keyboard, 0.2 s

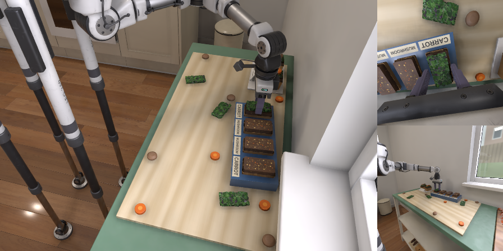R 233 659 748, 1 100 0, 15 0 99, 50. Base. Camera 1545, 0 71 70, 100 0 0

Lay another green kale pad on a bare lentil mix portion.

> a2 r12 w2
